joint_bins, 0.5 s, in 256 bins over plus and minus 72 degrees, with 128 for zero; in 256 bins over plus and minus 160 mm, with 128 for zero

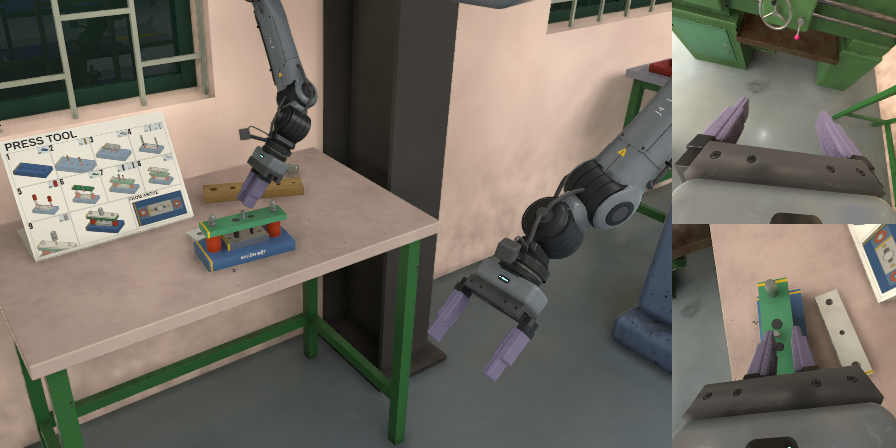R joints 15 62 -98 98 39 -41 -95, 279 -388 130, 59 -16 -79, -28 -96 -2, 24. L joints 66 64 -123 94 14 -22 -89, 528 378 260, 73 -13 -67, -18 -98 0, 94. Torso joints 744. Base. Camera 1185 748 854, -64 -60 -48, -69 73 1

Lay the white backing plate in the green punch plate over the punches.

137 144 134 114 75 162 146 203 128 128 128 128 128 128 128 255 128 128 128 128
